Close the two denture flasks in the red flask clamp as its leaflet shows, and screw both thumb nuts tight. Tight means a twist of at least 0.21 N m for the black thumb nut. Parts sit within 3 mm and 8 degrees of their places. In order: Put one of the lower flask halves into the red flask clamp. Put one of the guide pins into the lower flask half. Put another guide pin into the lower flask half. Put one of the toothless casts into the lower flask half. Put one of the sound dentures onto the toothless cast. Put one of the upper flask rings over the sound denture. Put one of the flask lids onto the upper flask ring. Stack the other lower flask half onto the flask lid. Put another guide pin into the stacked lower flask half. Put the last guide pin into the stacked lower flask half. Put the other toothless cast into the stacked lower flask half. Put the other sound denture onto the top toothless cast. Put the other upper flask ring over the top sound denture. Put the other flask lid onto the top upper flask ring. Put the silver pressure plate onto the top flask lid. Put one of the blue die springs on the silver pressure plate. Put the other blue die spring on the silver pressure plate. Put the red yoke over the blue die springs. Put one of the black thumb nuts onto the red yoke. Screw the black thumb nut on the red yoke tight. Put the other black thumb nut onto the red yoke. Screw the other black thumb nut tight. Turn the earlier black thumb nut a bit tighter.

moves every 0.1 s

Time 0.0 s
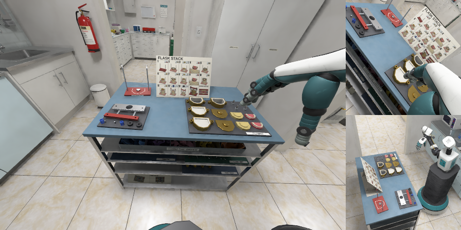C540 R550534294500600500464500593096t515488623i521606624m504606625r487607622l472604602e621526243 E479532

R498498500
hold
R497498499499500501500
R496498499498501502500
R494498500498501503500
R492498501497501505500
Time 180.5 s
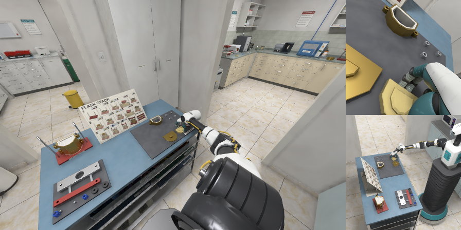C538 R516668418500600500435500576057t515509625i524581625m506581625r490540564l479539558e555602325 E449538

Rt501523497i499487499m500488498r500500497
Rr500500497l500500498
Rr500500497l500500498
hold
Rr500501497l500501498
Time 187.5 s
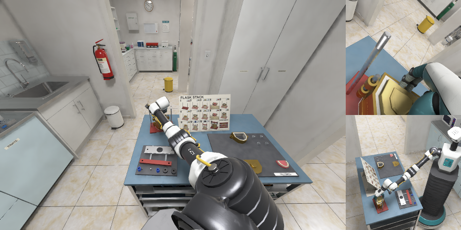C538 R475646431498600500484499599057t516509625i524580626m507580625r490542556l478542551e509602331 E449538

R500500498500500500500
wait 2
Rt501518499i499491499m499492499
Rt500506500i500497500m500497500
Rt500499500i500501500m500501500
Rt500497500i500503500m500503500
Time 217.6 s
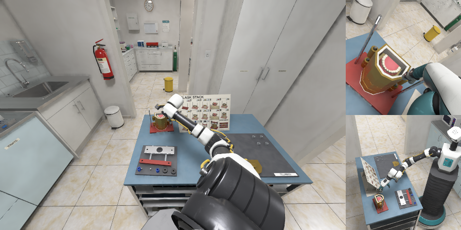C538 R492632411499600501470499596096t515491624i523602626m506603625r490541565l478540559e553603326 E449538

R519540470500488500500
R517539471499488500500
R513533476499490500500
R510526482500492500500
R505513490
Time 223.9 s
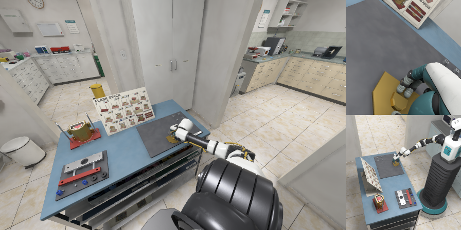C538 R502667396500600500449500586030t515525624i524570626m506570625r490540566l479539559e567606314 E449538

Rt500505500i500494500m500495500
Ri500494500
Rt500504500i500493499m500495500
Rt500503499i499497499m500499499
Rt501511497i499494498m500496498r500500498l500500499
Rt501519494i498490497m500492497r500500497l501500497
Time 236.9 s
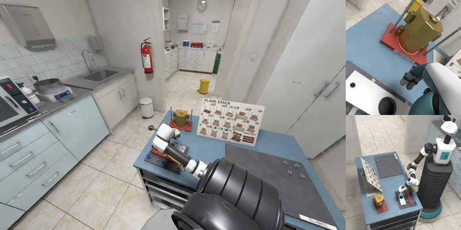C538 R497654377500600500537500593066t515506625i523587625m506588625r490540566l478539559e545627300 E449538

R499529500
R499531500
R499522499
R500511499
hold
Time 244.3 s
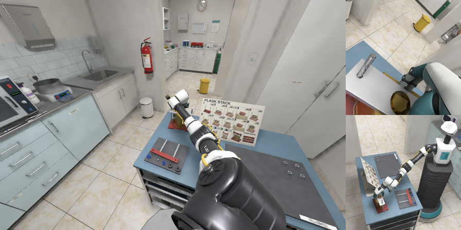C538 R517636437500600501522499598054t516512624i524581625m507581625r490543556l478542551e534599334 E449538

Rt500492500i500509500m500509500r500498504l501498503
Ri500505500m500508500r500499504l500499503
Rt499494500i500501500m499506500r500498507l500499504
R500498498
R500487498t499500500m500502500r500499506l501498505
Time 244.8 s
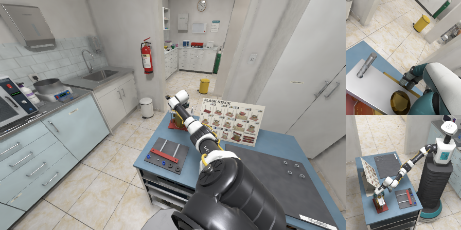C538 R517636436500600501522499598070t515503624i524587625m506589625r490540563l478541555e534599334 E449538

R499476497t500506500i499498500m500497500r500500503
R496473492500498500500t501513500i499495500m500493499r500500499l501500501
R492480485500496500500t500502500i500501500m500497500r500500501l500500501
R485492473500493500500i500502500r500500501
R478503462500490500500
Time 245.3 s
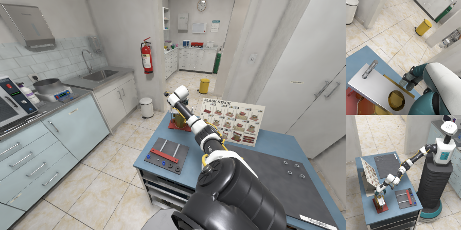C538 R513628430501600501516499599062t515509625i524586625m506586625r490540566l478539559e541599333 E449538

R475509457499488500500
R473512455499487501500
R473513454499487501500
R474514453499487500500
R476514453499487500500
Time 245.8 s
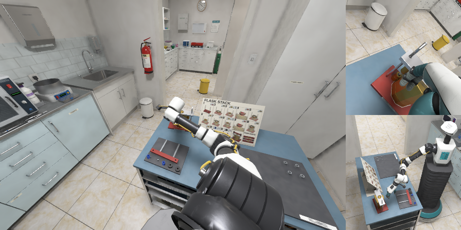C538 R500634409500600501495499600064t515507625i523586625m506586625r490540566l478539559e556604324 E449538

R478514452499487501500
R481514450500487501500
R484514449500486501500
R487514448499486500500
R489514449499487500500
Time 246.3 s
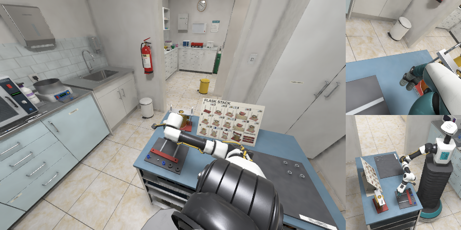C538 R490642380500600501469499595064t515507625i523586625m506586625r490540566l478539559e566606314 E449538

R491514448499487500500
R493514448499487500500
R493514448499487500500
R493513450500488500500
R494511458500490500500
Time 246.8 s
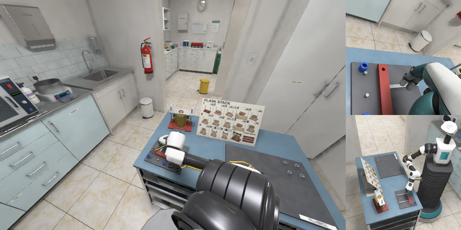C538 R487650353500600501447499585064t515507625i523586625m506586625r490540566l478539559e570616295 E449538

R495509468499492500500
R497504483
R498501495
hold
hold
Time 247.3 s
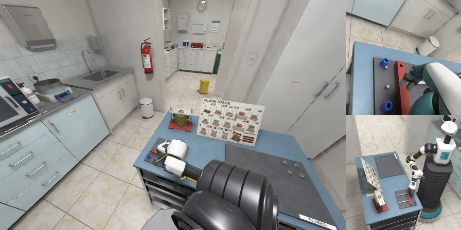C538 R486653344499600500441499581064t515507625i523586625m506586625r490540566l478539559e569621286 E449538

hold
hold
R497499500
R497500500
R497500500
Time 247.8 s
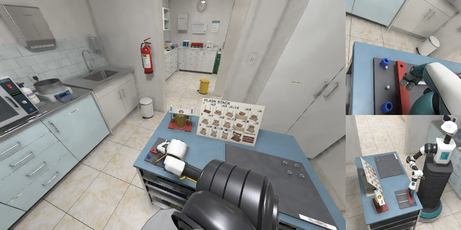C538 R486653344499600500441500581064t515507625i523586625m506586625r490540566l478539559e568622285 E449538

hold
hold
hold
R499501500t500509500i500490500m500491500
R499503500t500512500i500488500m500488500
R499503499t500511500i500488500m500488500
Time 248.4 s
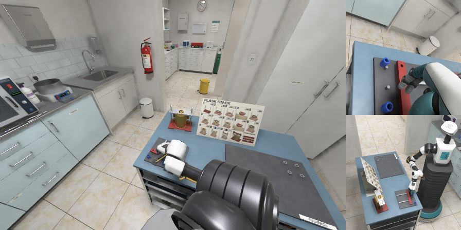C538 R485654345499600500441500581045t515516625i523576625m506576625r490540566l478539559e568622285 E449538

R498503499t500510500i500489500m500489500
R498504500t500509500i500495500m500495500
R498503500t500503500i500496500m500496500
R499503500i500499500m500499500
R499503500t500504499i500497499m500497499r500500499
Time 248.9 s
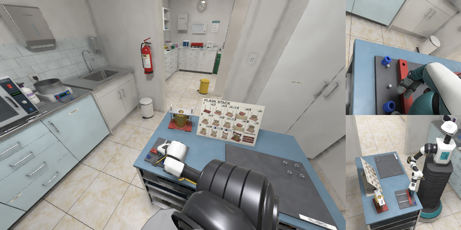C538 R486657345499600500441500581030t515524625i523568625m506568625r490540566l478539559e567623283 E449538

R499503500t500501500i501500500m500499500r501500500
R499503500t500505499i500498500m500498500r500500499
R499504499t501508498i500496499m500496499r500500497l501501498
R498504499500499500500t500500501i499500500m500501500r500500501l501500500
R498506500t500497501i500502501m500502501
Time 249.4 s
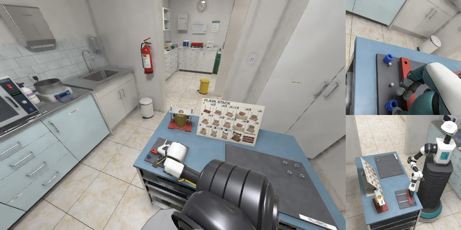C538 R485659345499600500441500581022t515529624i523566625m506566625r490540565l479539559e567624282 E449538

R499510500m500502501r500500502
R499515500
R498517500
R498511500
hold
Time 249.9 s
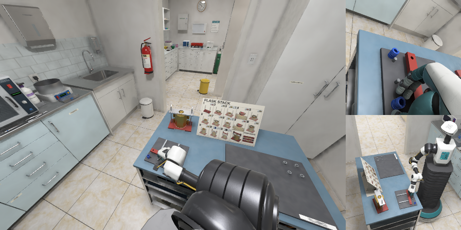C538 R485666345499600500441500581026t515526625i524568626m506567625r490540566l479539559e564626278 E449538

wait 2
R499499499
Rt500506500i500493500m500495500
hold
Rt500506500i500493500m500495500
Rt500505500i500493500m500494500
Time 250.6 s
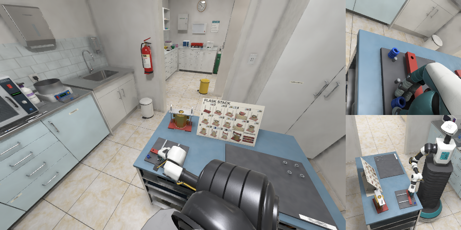C538 R485666345499600500441500581015t515532625i524561626m506562626r490540566l479539559e564626277 E449538

Rt500505500i500493500m500494500
Rt500503499i499497499m500498499
R499499500500500499500t501510497i499496498m500497498r500500498l500500499
Rt502515495i498494497m500495497r500500497l500500497
Rt502516495i499493497m500494497
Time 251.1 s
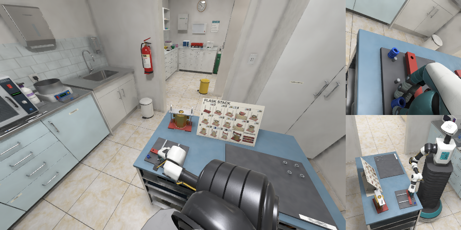C538 R486666345500600500441500581011t515533625i524558626m506560626r490540564l479539558e564626277 E449538

Rt501516495i498491497m500492497r500500497l501500497
Rr500500497
Rr500500497l501501498
R499497500t502515495r500500497l500500498
R499486504500502500500
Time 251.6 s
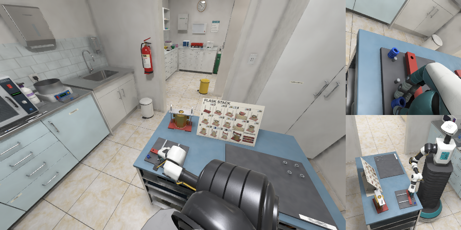C538 R486666345500600500441500581011t514534624i524558626m507560626r491540560l479540554e564626278 E449538

R500475511500503500500i499492497r500501497l500500498
R501469526500507500500
R502468539500511500500
R503471547500513500500t503515495m499492496r499501499l500501499
R503475550500514499500
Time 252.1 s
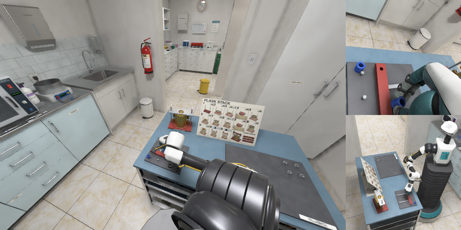C538 R487651360500600500454500589010t515534624i525558626m507560626r490541557l479540552e568615300 E449538

R503475552500514499500
R503475551500514500500m500493497r500501499l500501499
R506475550501514500500
R509475549501515500500
R515475547501515499500
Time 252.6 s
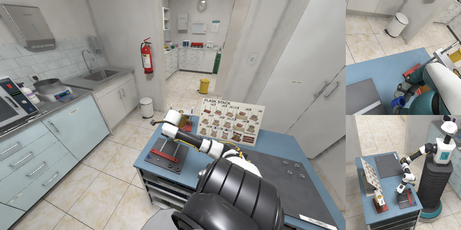C538 R491639388500600499479500598010t515534624i525558626m506560625r490542556l478541551e560608318 E449538

R521475545501515499500
R527474542501515500500
R533474538501515500500
R537474533500515500500
R540475530500515500500
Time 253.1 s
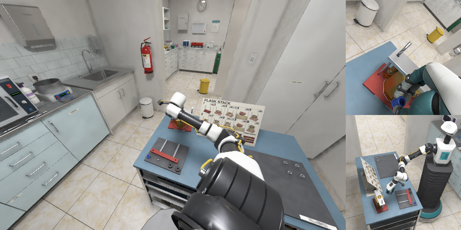C538 R506626411500600499507501600010t515534624i525558626m506560625r490542556l478541551e560595328 E449538

R542475529501514499500
R543476528501514499500
R542476527500514500500
R541476527500514500500
R534480522501511499500
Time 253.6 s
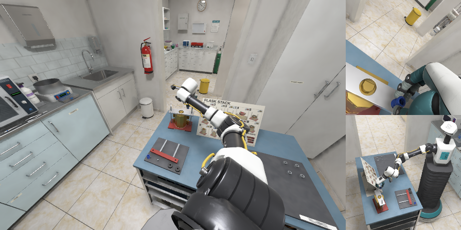C538 R529614427500600499533501594010t515534624i525558626m506560625r490542556l478541551e560584334 E449538

R526485516501509499500
R513491508
Rt503515495i497491497r500501500
R500499497500500499500
hold
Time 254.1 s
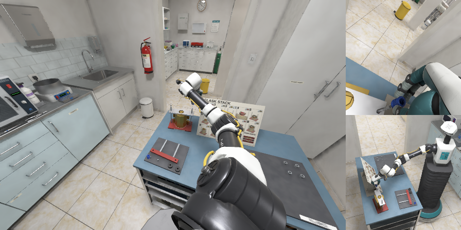C538 R536610432500600499541500591010t516534624i524558626m506560625r490543556l478541551e555584336 E449538

R500499498
R500506498501500500500
R500514497501500501500
R500513497501500501500
R500508497
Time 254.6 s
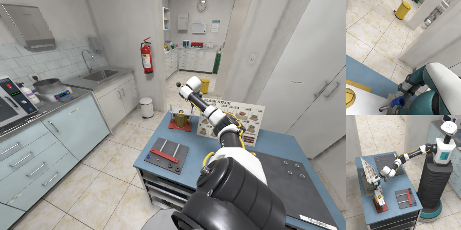C538 R537615431500600500541500591010t516534624i524559626m506560625r490543556l478541551e558585334 E449538

R500503498
hold
R499498498
hold
hold
hold
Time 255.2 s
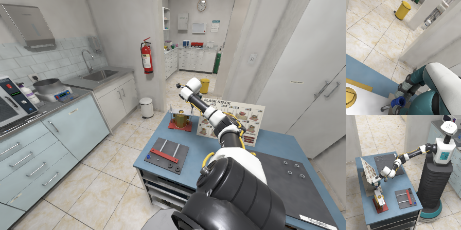C538 R537616431500600501541500591010t516534624i524559626m506560625r490543556l478541551e558585334 E449538

R501498497
R501497497
hold
hold
hold
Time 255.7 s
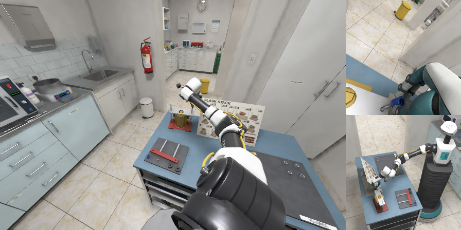C538 R537616431499600501541500591010t516534624i524559626m506560625r490543556l478541551e559585334 E449538

R501506497
R501515497
R501523497
R501527497
R500528497
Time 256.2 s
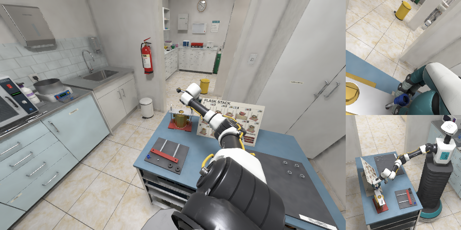C538 R537625432500600502540499591009t518535624i524560626m506558624r490543556l478541551e559588333 E449538

R500526498t499514495i498489496m500496499
R500517499
Rt499506498i499492497m500499499
Rt500508497i499495498
hold
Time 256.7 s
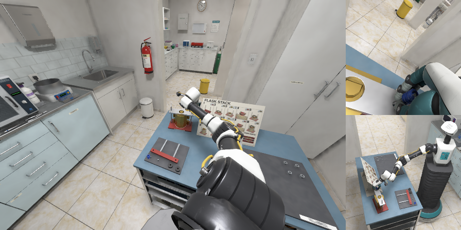C538 R537630431499600501540499591000t516541622i523554624m506554622r490543556l478541551e557591332 E449538

Rm500499500
Rt500504499i499498499m500501501r500499502l500499501
Rt500497501i500503500m500505502r500498506l501499505
Rt499492502i500507501m500507502r500498505l501497506
Rt499492502i500507501m500506502r500499507l500499506
Rt499494501
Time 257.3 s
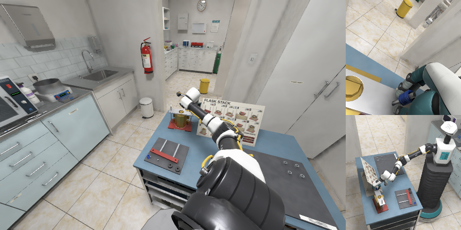C538 R537631431500600500541500591012t515534624i523561625m506560625r490541563l479539557e557591331 E449538

Ri500501500r500500502l500500503
R499498497r500500501
R499500498t500501500
R499502498
R500502498
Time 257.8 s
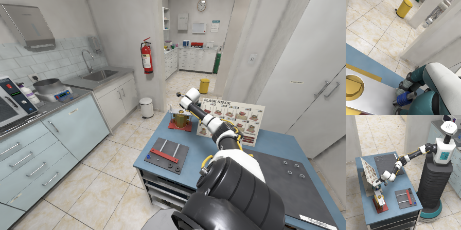C538 R537632431500600501541500591015t515532624i523562625m506561625r490540566l479539560e557592331 E449538

R500501498i500499500
R500500499
Rt500499500
hold
R500498498
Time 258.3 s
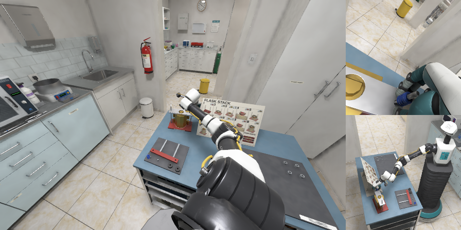C538 R537633431500600501541500591015t515532624i524562626m506561625r490540566l479539560e556592331 E449538

hold
Rt500494500i500506500m500506500
Rt500493500i500508500m500508500
R500498499
Ri500502500
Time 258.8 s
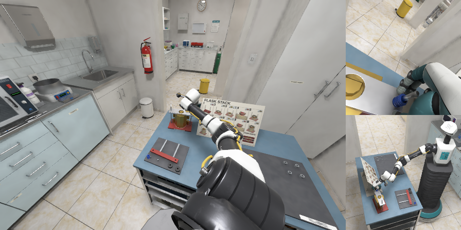C538 R537633431500600501541500591028t515525624i524569626m506568625r490540566l479539560e556592331 E449538

hold
hold
hold
hold
R500498499
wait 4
R500496498
